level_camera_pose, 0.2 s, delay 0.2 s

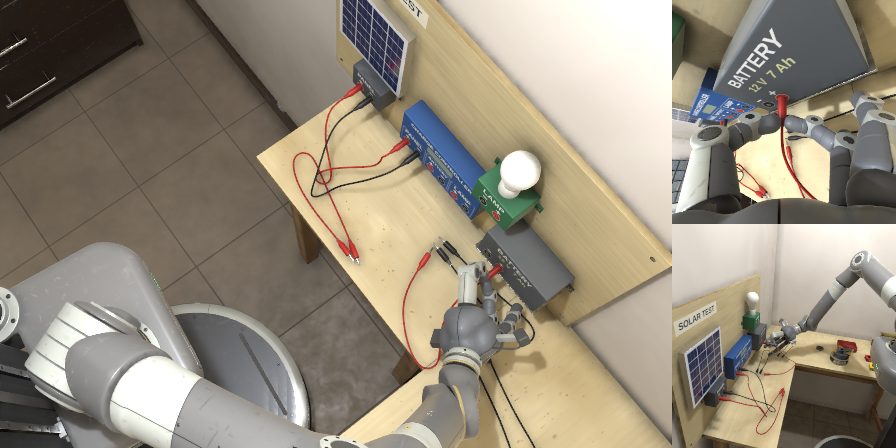R 261 1264 300, 33 41 85, 40 76 -51, 3, tips 0 -16 158, 30 95 176, 0 10 161, -30 95 176. Base. Camera 1388, 0 95 30, 100 0 0
R565816325533541585540576449003t500500500i500500500m500500500r500500500 B500500500

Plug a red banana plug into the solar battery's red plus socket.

R566816326533541585539576448000t500520486i500503499m500470477r500503498
